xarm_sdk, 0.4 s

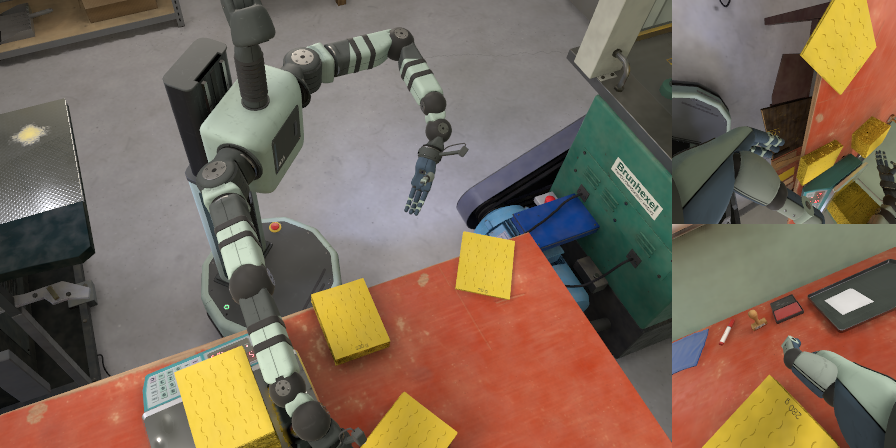R 653 -627 137, 74 46 -50, 21 -85 -48, 8, tips 46 76 58, 18 94 102, 4 101 103, -11 96 100. L 480 47 109, 3 -98 20, 0 20 98, 81, tips 13 10 103, 18 -89 104, 3 -89 105, -11 -90 102. Camera 667 -886 1352, -23 51 -83, 91 41 0
right.set_servo_cartesian([652.9, -626.9, 136.7, -135.9, -46.4, -21.5])
right.set_gripper_position(89)
right.move_thumb(45.6, 76.3, 57.9)
right.move_index(18.4, 93.5, 102.4)
right.move_middle(3.7, 101.2, 103.1)
right.move_ring(-11.5, 95.7, 100.2)
left.set_servo_cartesian([480.5, 46.7, 109.1, 78.2, 0.5, 1.6])
left.set_gripper_position(850)
left.move_thumb(12.6, 10.3, 103.3)
left.move_index(17.8, -89.0, 104.3)
left.move_middle(3.4, -89.5, 105.3)
left.move_ring(-10.6, -90.1, 102.1)

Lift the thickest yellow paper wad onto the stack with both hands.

right.set_servo_cartesian([654.1, -625.1, 125.4, -135.9, -46.4, -22.2])
right.set_gripper_position(87)
right.move_thumb(45.7, 76.2, 57.9)
right.move_index(18.7, 95.0, 101.3)
right.move_middle(2.9, 101.5, 102.5)
right.move_ring(-11.5, 95.9, 100.2)
left.set_servo_cartesian([481.0, 46.8, 109.5, 78.2, 0.5, 1.6])
